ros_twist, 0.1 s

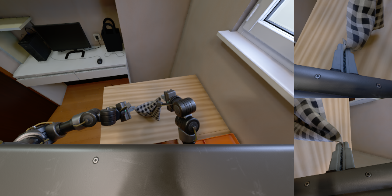R 455 -105 320, 69 28 -67, 63 25 74, 2. L 416 95 236, 56 -47 -68, -83 -35 -44, 2. Base. Head 0 58. Camera 119 -1 845, 53 0 -85, 0 -100 0

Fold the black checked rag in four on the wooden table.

right_twist: {linear: {x: 0.046, y: -0.050, z: 0.012}, angular: {x: -0.03, y: -0.05, z: -0.08}}
right_gripper: {position: 0.004}
left_twist: {linear: {x: 0.025, y: 0.016, z: 0.160}, angular: {x: 0.14, y: -0.24, z: 0.29}}
left_gripper: {position: 0.004}
cmd_vel: {linear: {x: 0.000, y: 0.000}, angular: {z: 0.00}}
head: {pan: 0.00, tilt: 0.00}
